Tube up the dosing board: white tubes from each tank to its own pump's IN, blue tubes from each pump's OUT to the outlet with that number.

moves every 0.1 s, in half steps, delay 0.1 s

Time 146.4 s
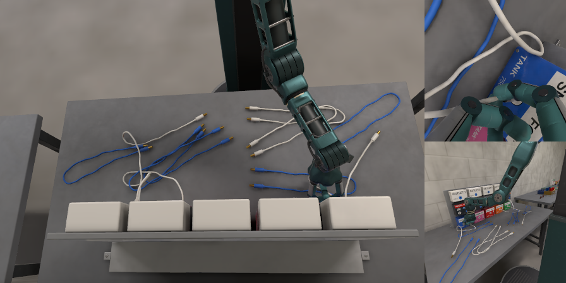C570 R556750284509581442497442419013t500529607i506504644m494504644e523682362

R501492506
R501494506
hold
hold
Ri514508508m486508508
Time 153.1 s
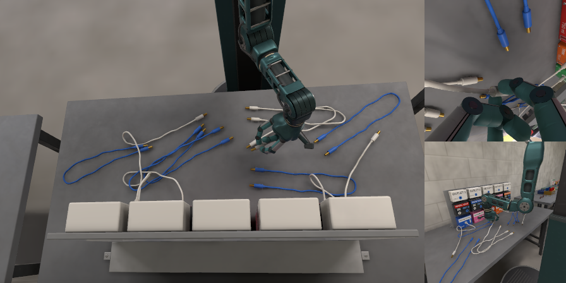C570 R511742327441577476429436471021t500529607i511507652m488507652e507693397

R517492491500486492500
R533482482501472484500
R552472474498458476500
R563464468494448471500
R573460464492440467500
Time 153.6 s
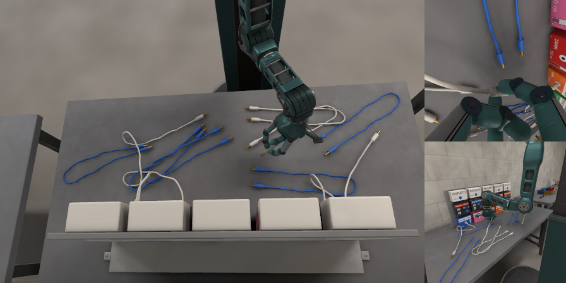C570 R521737322462584461430447452021t500529606i511507652m488507652e507693396

R576458459490438467500
R579458457485438466500
R581458452482438467500
R585458445478438468500
R586460437476442468500
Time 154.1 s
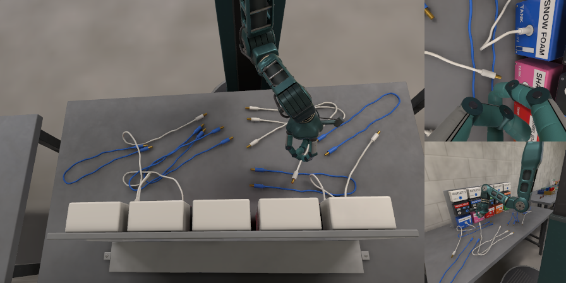C570 R541727311509582444448456427011t500529607i506503650m495503649e508692392

R581466432478452470500
R572474429481462475500
R558484432487474484500
R544494441492486491500
R528500454
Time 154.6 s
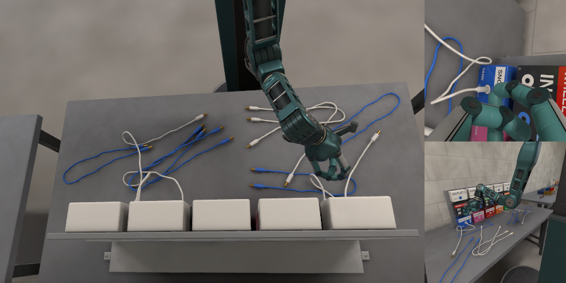C570 R561720293546567441466452419012t500529606i506503650m495503649e512689377

R518502466
R509502482
hold
hold
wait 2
Ri506503502m495503502
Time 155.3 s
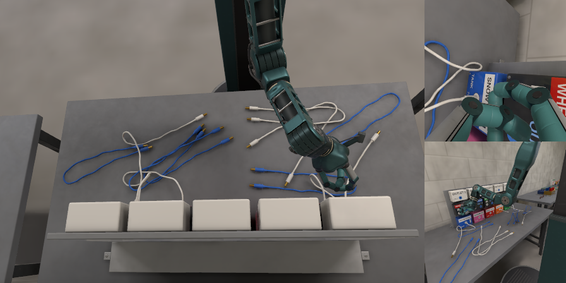C570 R564720288547566441466452419011t500529606i506503650m495503649e514687370

Ri515508503m485509503
hold
hold
hold
hold
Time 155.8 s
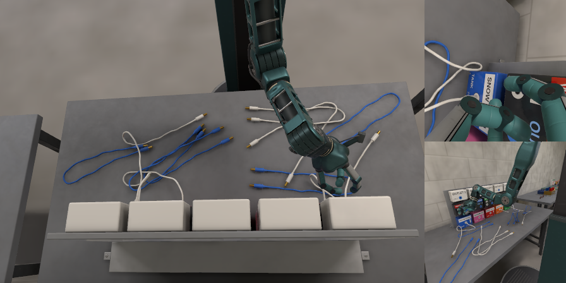C570 R564720288547566441466452419034t500529606i520512653m480512652e514687370

hold
hold
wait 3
R500500520
R498502543500502502500
R481510559505510513500
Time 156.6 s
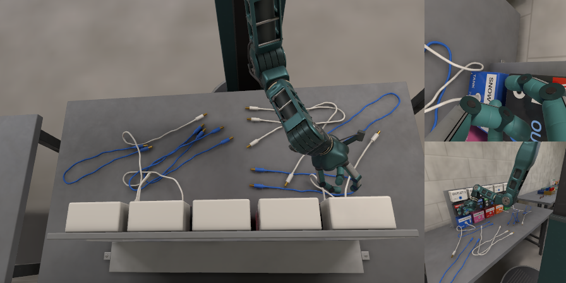C570 R564721290546566441466452419034t500529607i520512653m480512652e514687371

R460518556509522529500
R442526548513534538500
R433532533512540544500
R429538524511544547500
R434542517509544545500
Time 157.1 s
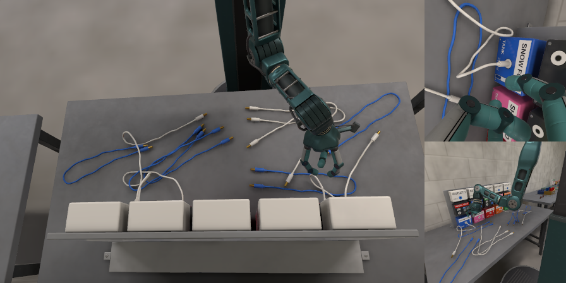C570 R550727302510580440461448424034t500529607i520512653m480512652e513690381

R439546513507540539500
R447548510505536536500
R461550507501526526500
R474550503499516518500
R488548502
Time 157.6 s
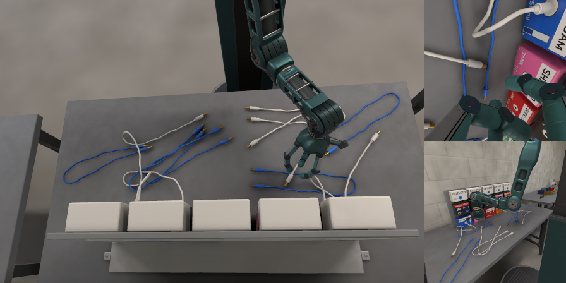C570 R535741305466578447457437435034t500529606i520512653m480512652e516690382

R498538500
R502522500
R502508500
hold
hold
R500514500502498498500
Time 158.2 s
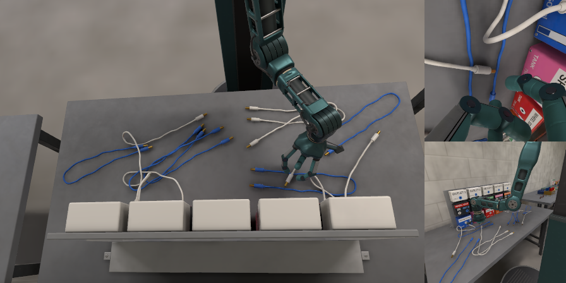C570 R535746305465578448457437435034t500529606i520512653m480512652e516690382

R498530498
R498538498504498497500
R500536498
R502532498
R500528500
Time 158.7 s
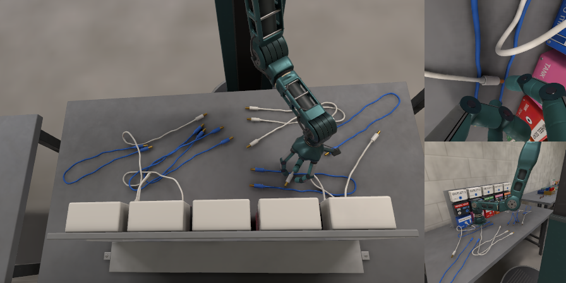C570 R535754305467579449457439434034t500529607i520512653m480512652e516690381

R500526500
R498524502
R498518502
R496510503
R496504503
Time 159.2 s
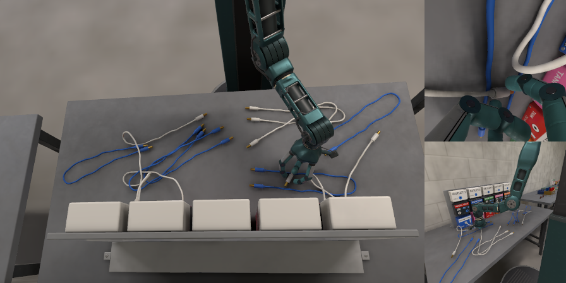C570 R534759305467579448457439434034t500529607i520512653m480512652e516690380

hold
hold
hold
Ri484491497m517490496
Ri482489494m518490495
Ri482490493m518490494
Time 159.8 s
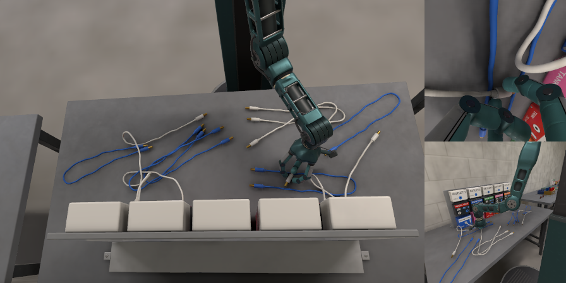C570 R534759305467579448457439434022t500529606i513508652m488507652e516690381

Ri479488488m520489489
Ri479488487m520488488
hold
hold
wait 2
R500486500
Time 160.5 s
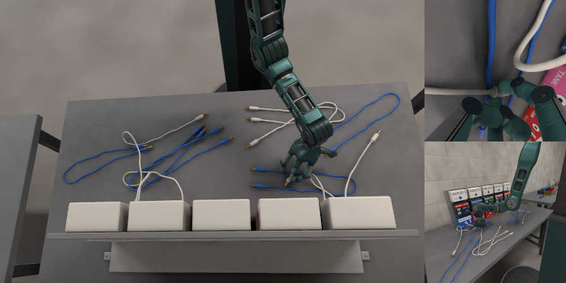C570 R534759305467579448457439434021t500529606i512507652m489506652e516690381

R500468500
R500444500
R498430500
R500432500
R500446500
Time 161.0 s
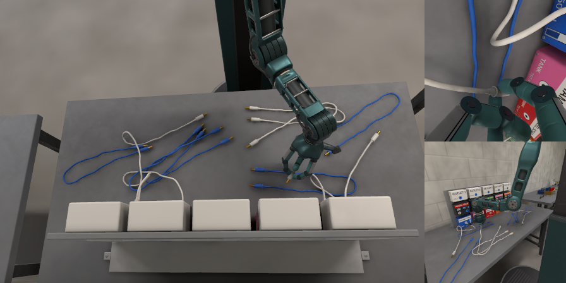C570 R534747305467579448457439434021t500529606i512507653m489506652e515690382

R500470500
hold
R500500498
hold
hold
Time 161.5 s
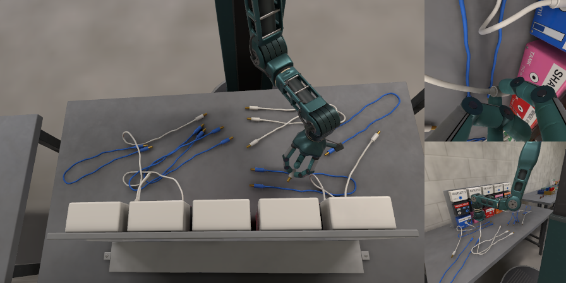C570 R534742305467579449457439434021t500529606i512507653m489506652e515690382

hold
R513488495500490488500
R529474492501480475500
R543456488499470464500
R550446486496462458500
R557440481491458453500
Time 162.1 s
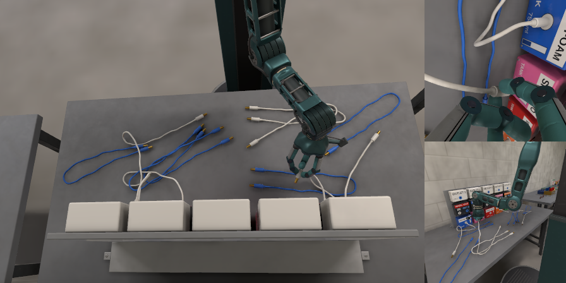C570 R541736303491583445457447427021t500529607i512507653m489506652e513691382

R563440478487456454500
R565442469483458454500
R562450462484464460500
R551468456489474472500
R540484454493486483500
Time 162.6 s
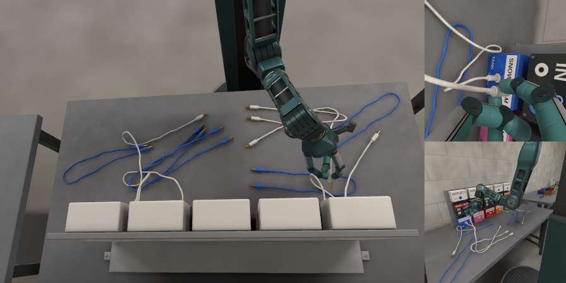C570 R558721296541570442465453419021t500529606i512507653m489506652e512689376

R529496458497494493500
R518502468
R509502482
hold
hold
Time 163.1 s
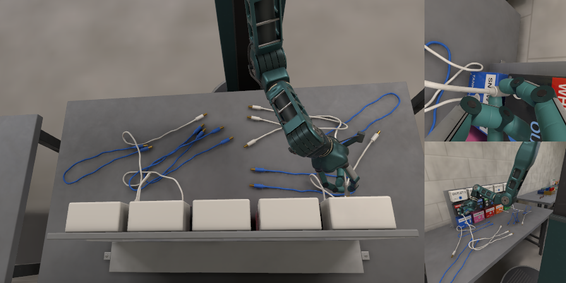C570 R564720287547566442467452419021t500529607i512507652m489506652e514687369

hold
R497502496498500500500
R498502490496500501500
R498500490
R498498490
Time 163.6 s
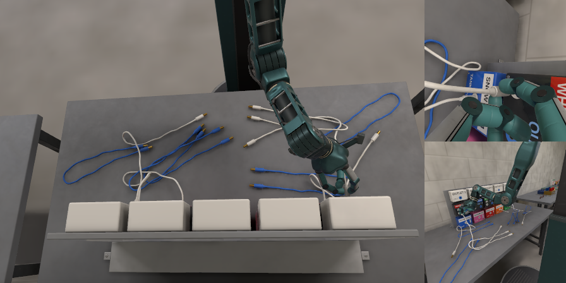C570 R564720286547565441467451419021t500529606i512507652m489506652e514686369

R499500492
R500500490
R500500490
R500500490
hold
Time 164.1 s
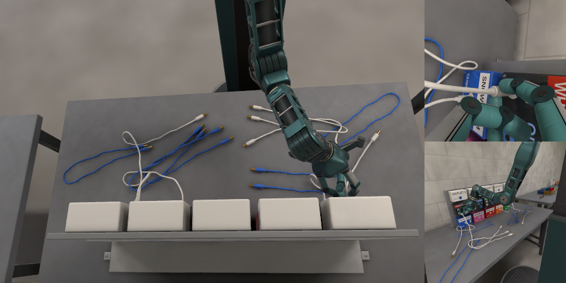C570 R564721284547565441467451419021t500529607i512507652m489506652e514686367

hold
hold
hold
R499500494
R499500486
R501500482
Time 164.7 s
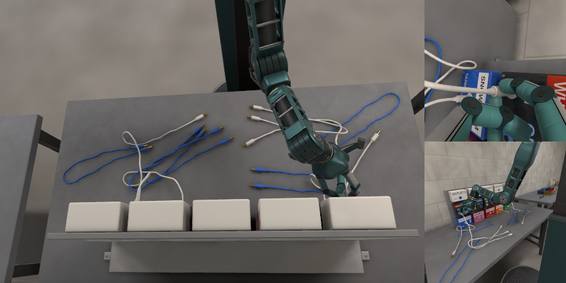C570 R564721282547565441467451419021t500529606i512507652m489506652e515685365

R501498484
R500500490
hold
hold
hold
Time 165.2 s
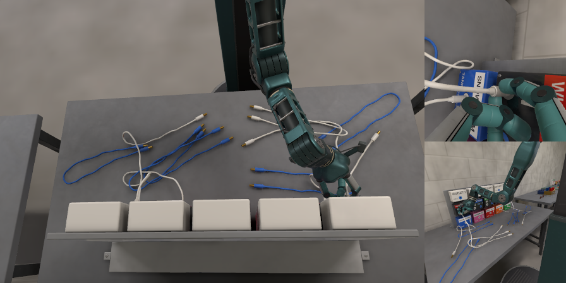C570 R564721281547566441467451419021t500529607i512507652m489506652e515684364

Ri498499498m502499497
R499498494i513507500m488507498
Ri512507498
R499500496i513508499m488507498
Ri503502500m494503501
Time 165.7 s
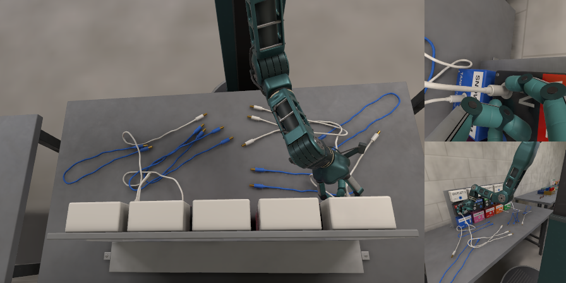C570 R564720280547565441467451419038t500529606i524514651m479512650e515684363

Ri498499501m500500502
Ri495497501m503499503
Ri496498501
hold
hold
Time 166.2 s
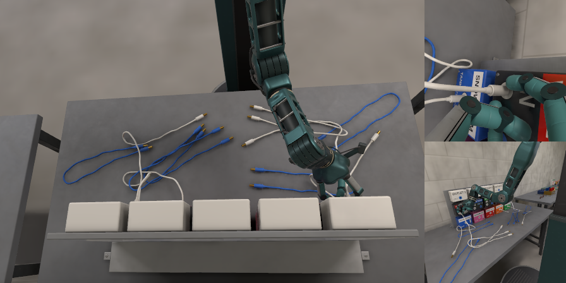C570 R564720280547565441467451419036t500529606i521512652m479512652e515684363

R502502512
R504504524
R506506531
R503504528
R501502518
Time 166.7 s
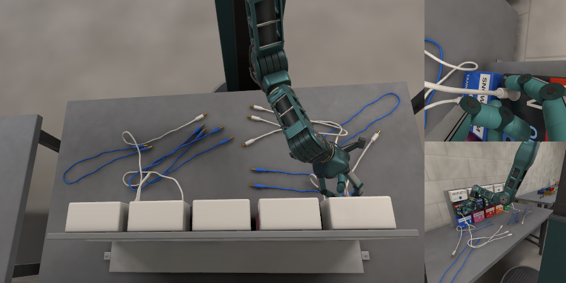C570 R565721285547565441467451419035t500529607i520512653m479512652e514686368

hold
hold
hold
Ri492495500m509495500
R500500500i478487489m522488490
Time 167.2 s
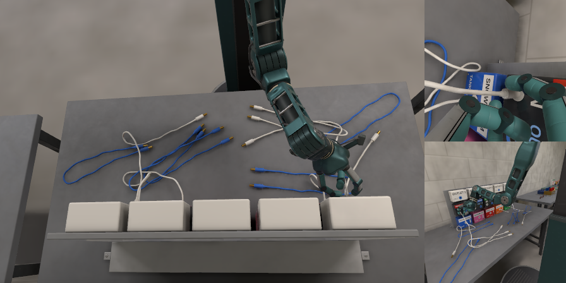C570 R565721286547565441467451419034t500529606i520512653m480512652e514686369

Ri476486486m524486486
Ri479488485m521488485
Ri482489485m519489485
hold
hold
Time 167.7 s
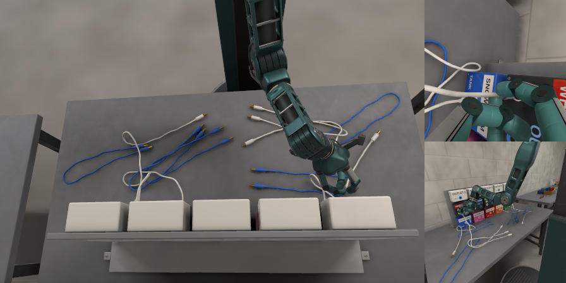C570 R565722286547565441467451419016t500529607i508505648m491505648e514686369

hold
hold
R500500490
R500500480
R499500476
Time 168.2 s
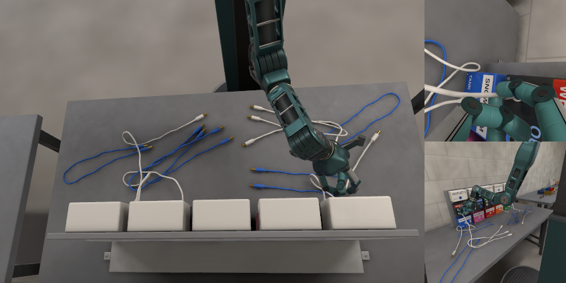C570 R565722285547566441467451419016t500529606i508505648m491505648e515686367

R499498472i481489485
R499498464498502500500i479488482m521488482
R498498456
R498498456
R496496458
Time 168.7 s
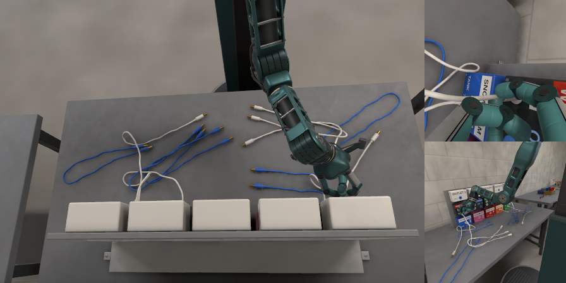C570 R565722284548567443468452418015t500529607i508505645m492505645e515684364

hold
hold
R496496470
R497496482
R497496493
R496496501
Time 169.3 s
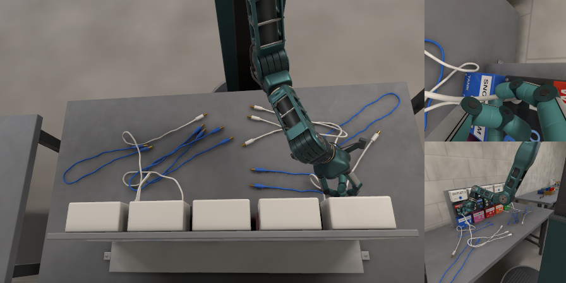C570 R565722284547566441468451419016t500529606i508505645m492505645e515685365

R495496505
R497496507
Ri479488483
R499498504
hold
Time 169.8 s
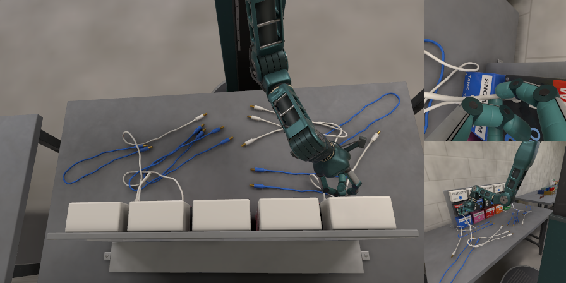C570 R565722285547565441467451420016t500529607i508505646m491505646e515686368

hold
R497496507
hold
hold
Ri498499502m502499502
Ri512507507m488507507
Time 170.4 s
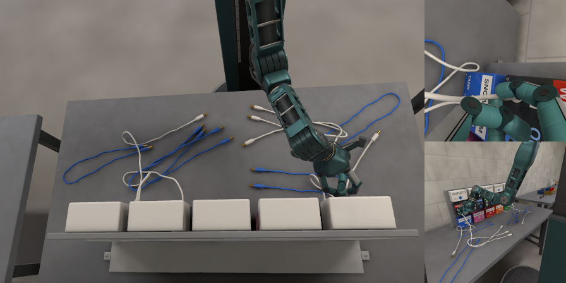C570 R565722285547565441467451420016t500529606i508505646m491505646e515686368

R499498506
R498500502
hold
hold
hold
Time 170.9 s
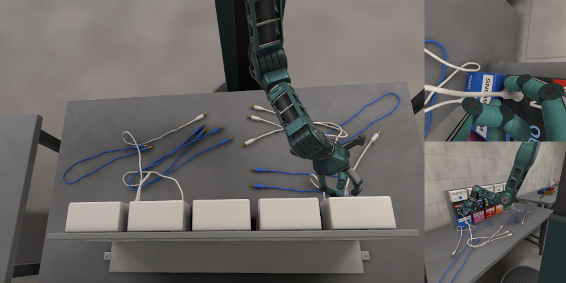C570 R565722286547565441467451420034t500529606i520511653m480512653e514686368

hold
hold
R492488512
R482476526
R467468539500506502500
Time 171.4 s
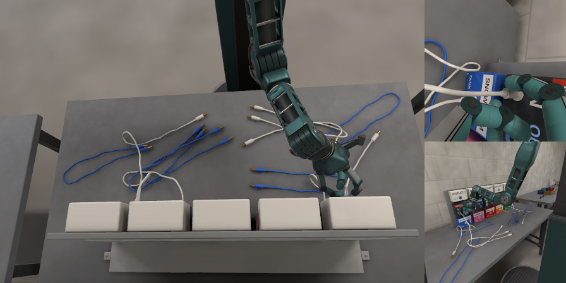C570 R564720287547565441467451420034t500529606i520512653m480512653e514687370

R454466549501514506500
R440472560504524511500
R429482568507534513500
R420494574509546517500
R412502575512554518500
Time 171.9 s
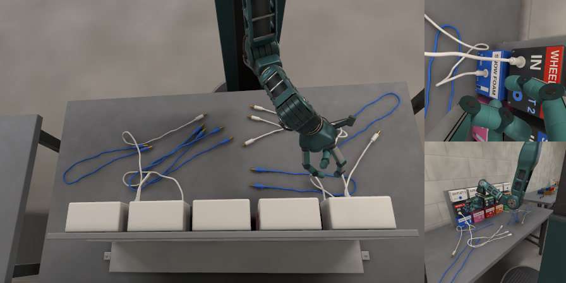C570 R549713302529570435455450426034t500530606i520512653m480512653e509692386

R409512576514560520500
R408520574516562519500
R410530572518564521500
R411540568521564523500
R416550565523562526500
